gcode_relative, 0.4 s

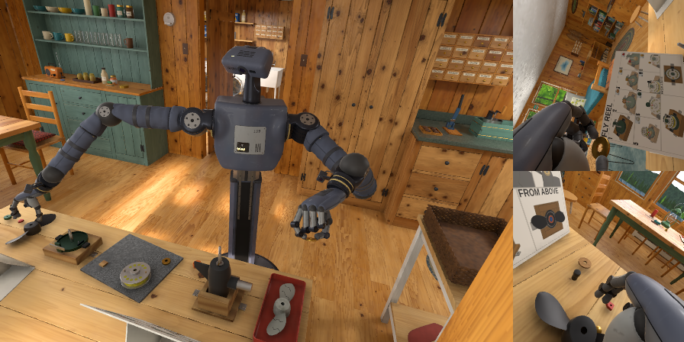R 225 -873 73, 16 -9 -98, -8 -99 8, 72, tips 15 3 125, 24 91 126, 7 90 126, -10 40 66, -22 39 60. L 655 139 363, 53 -8 -84, -29 92 -27, 13, tips 18 -27 107, 18 -66 108, 6 -44 67, -10 -42 59, -21 -41 53. Base. Camera 1160 -40 806, -89 6 -46, 4 100 7

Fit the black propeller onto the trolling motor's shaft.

T1 G91 G1 X0.6 Y1.9 Z0.3 A0.0 B0.9 C1.2 S72.7
T2 G91 G1 X0.0 Y0.0 Z0.0 A0.0 B0.0 C0.0 S0.0
